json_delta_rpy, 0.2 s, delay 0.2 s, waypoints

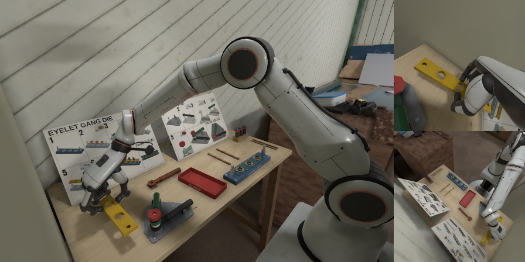R 625 335 59, 1 1 -100, 0 100 1, 22, tips 23 37 155, 24 97 156, 9 63 89, -14 60 81, -31 59 73. Base. Camera 52 484 546, 66 -64 -39, -71 -71 -2

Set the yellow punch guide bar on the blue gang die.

{"arm": {"position": {"x": -4.7, "y": -49.1, "z": 55.6}, "rotation": {"roll": -0.1, "pitch": 0.5, "yaw": -7.7}, "grip": 0.05, "thumb": {"thumb_x": 0.9, "thumb_y": 10.5, "thumb_z": -3.8}, "index": {"index_x": 1.6, "index_y": -10.5, "index_z": -3.7}, "middle": {"middle_x": 0.0, "middle_y": 0.0, "middle_z": -0.1}, "ring": {"ring_x": -0.1, "ring_y": 1.0, "ring_z": -1.0}, "little": {"little_x": 0.7, "little_y": -0.4, "little_z": 0.3}}, "base": {"forward": 0.0, "left": 0.5, "turn_left": 0.0}}
